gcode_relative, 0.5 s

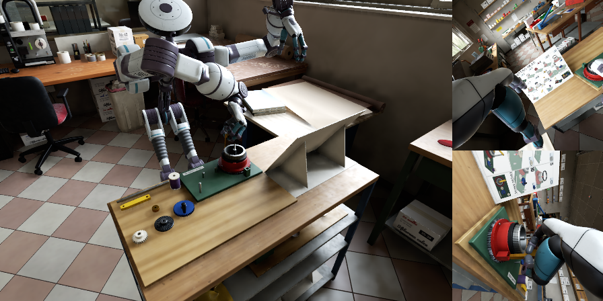R 597 64 134, 14 -74 -66, 99 6 15, 0, tips 25 44 133, 29 67 135, 9 56 78. L 477 483 424, 0 0 -100, -100 0 0, 119, tips 21 14 152, 30 -130 154, 6 -130 154. Base. Camera 1467 -424 746, -72 41 -56, 49 87 0

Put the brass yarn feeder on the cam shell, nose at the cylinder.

T1 G91 G1 X0.9 Y0.2 Z-5.5
